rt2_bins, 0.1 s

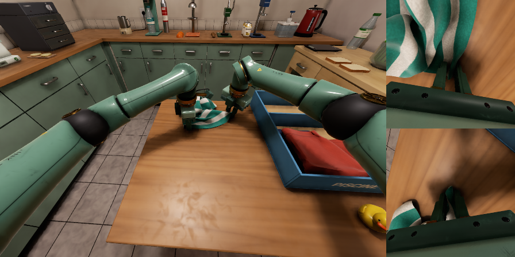R 704 -144 14, 12 1 -99, -70 -71 -9, 17. L 618 44 15, 5 -1 -100, -98 -17 -4, 17. Base. Head 3 46. Camera 230 4 397, 70 4 -72, 5 -100 0

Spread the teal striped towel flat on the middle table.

0 128 128 128 128 129 128 230 129 128 128 128 128 128 229 128 128 128 128 128
